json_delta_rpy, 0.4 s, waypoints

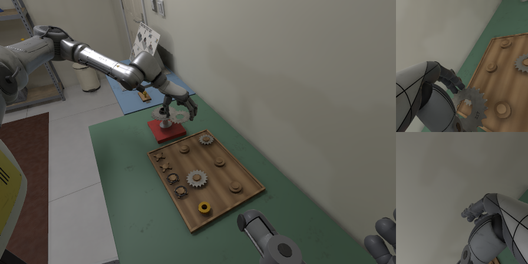R 535 -232 508, 14 99 -3, 94 -14 -31, 104, tips 9 -10 133, 25 112 135, 7 113 135, -11 113 131. L 518 421 155, 3 0 -100, -93 37 -3, 81, tips 10 -1 134, 26 -98 135, 7 -99 135, -11 -44 66. Base. Camera 428 -276 654, 17 75 -64, 97 -25 -3

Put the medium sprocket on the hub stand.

{"right": {"position": {"x": 0.1, "y": -0.1, "z": -0.2}}, "left": {"position": {"x": -40.5, "y": 87.9, "z": -6.5}, "rotation": {"roll": 0.0, "pitch": 0.2, "yaw": 0.0}, "grip": 0.65, "thumb": {"thumb_x": 0.0, "thumb_y": -4.4, "thumb_z": 0.4}, "index": {"index_x": -0.4, "index_y": 1.0, "index_z": 0.2}, "middle": {"middle_x": 0.0, "middle_y": 2.2, "middle_z": -0.1}, "ring": {"ring_x": 0.0, "ring_y": 0.3, "ring_z": 0.7}}}
